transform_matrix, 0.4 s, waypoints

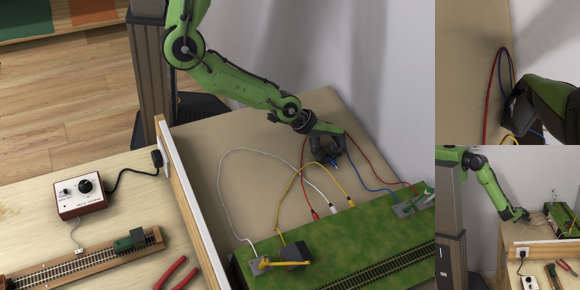R 423 -470 2, 37 -63 -68, 86 50 0, 2, tips 18 34 106, 18 58 108, 6 44 69, -10 40 61. Base. Camera 77 -1001 841, 4 55 -83, 100 4 7
matrix: -0.343 0.864 0.370 0.423 0.589 0.504 -0.631 -0.470 -0.732 0.001 -0.682 0.002; gripper: 0.002; thumb: 0.018 0.034 0.106; index: 0.018 0.058 0.108; middle: 0.006 0.044 0.069; ring: -0.010 0.040 0.061
base: 0.000 0.000 0.000

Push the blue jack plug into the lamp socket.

matrix: -0.356 0.863 0.357 0.417 0.584 0.504 -0.636 -0.477 -0.729 -0.018 -0.684 0.016; gripper: 0.001; thumb: 0.018 0.036 0.105; index: 0.019 0.054 0.106; middle: 0.006 0.044 0.064; ring: -0.010 0.041 0.058
